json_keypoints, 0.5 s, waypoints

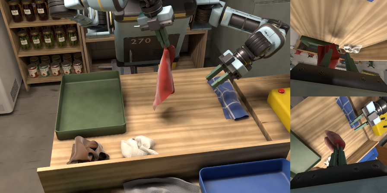R 477 -9 322, 5 33 -94, 39 86 32, 3. L 499 171 159, 9 -77 -63, 99 12 0, 40. Base. Camera 1396 -199 832, -78 10 -62, 14 99 -1
{"right": {"points": [471.0, -48.6, 435.3, 472.8, -19.3, 318.4, 481.6, 0.3, 325.7]}, "left": {"points": [487.9, 263.1, 235.0, 528.7, 174.2, 159.3, 469.5, 166.9, 159.5]}, "base": [0.0, 0.0, 0.000]}

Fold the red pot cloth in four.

{"right": {"points": [482.0, -49.5, 436.2, 493.1, -22.1, 319.3, 507.8, -5.6, 326.9]}, "left": {"points": [454.2, 235.9, 230.6, 517.5, 158.9, 157.5, 462.3, 136.4, 157.6]}, "base": [0.7, 0.0, 0.000]}
